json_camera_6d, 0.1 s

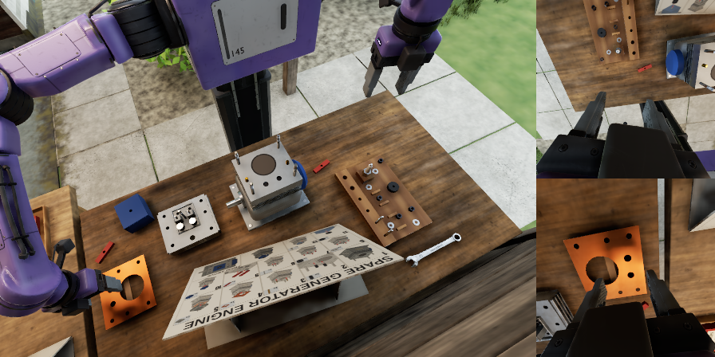R -401 276 628, 4 45 89, -90 41 -17, 64. L 245 -192 548, 3 46 89, -100 9 -1, 60. Base. Camera 1539, -4 -46 -89
{"right": {"position": [-0.401, 0.276, 0.628], "rotation": [0.440, 0.794, -0.419, -0.897, 0.408, -0.168], "gripper": 0.064}, "left": {"position": [0.245, -0.192, 0.548], "rotation": [0.086, 0.881, -0.465, -0.996, 0.092, -0.011], "gripper": 0.060}, "base": [0.000, 0.000, 0.000]}

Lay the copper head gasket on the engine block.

{"right": {"position": [-0.405, 0.291, 0.642], "rotation": [0.438, 0.791, -0.428, -0.898, 0.405, -0.170], "gripper": 0.064}, "left": {"position": [0.301, -0.219, 0.554], "rotation": [0.087, 0.885, -0.457, -0.995, 0.096, -0.004], "gripper": 0.060}, "base": [0.000, 0.000, 0.000]}
